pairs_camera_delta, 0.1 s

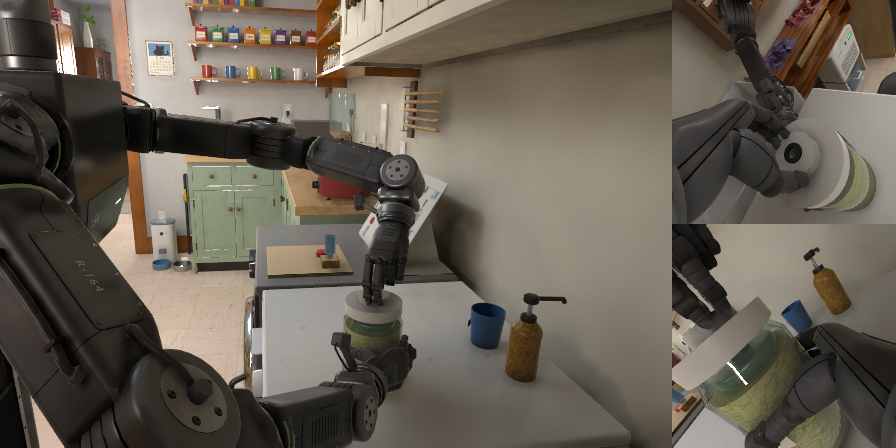R 68 205 757, -21 -9 97, 98 -4 21, 81, tips 13 -17 100, 18 92 103, 4 89 106, -10 88 103, -24 85 87. L 69 114 739, -2 97 26, 34 -24 91, 38, tips 15 -13 104, 19 -66 105, 3 -62 105, -8 -36 47, -18 -35 43. Base. Camera 1324, 2 -96 -26

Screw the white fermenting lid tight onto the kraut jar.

R: position x=+1 y=+0 z=+1 rotation rx=-0.1 ry=-0.9 rz=+0.1 grip=-1 thumb thumb_x=-1 thumb_y=+6 thumb_z=+2 index index_x=-1 index_y=-5 index_z=+2 middle middle_x=+0 middle_y=-4 middle_z=+0 ring ring_x=+0 ring_y=-3 ring_z=+1 little little_x=+0 little_y=+0 little_z=+0 | L: position x=-3 y=+0 z=+1 rotation rx=+0.5 ry=+1.2 rz=+0.3 grip=-14 thumb thumb_x=-7 thumb_y=-29 thumb_z=-10 index index_x=+0 index_y=+16 index_z=-4 middle middle_x=+2 middle_y=+13 middle_z=-5 ring ring_x=+0 ring_y=+1 ring_z=+0 little little_x=+0 little_y=+1 little_z=+1 | base forward=+0 left=+0 turn_left=+0.0
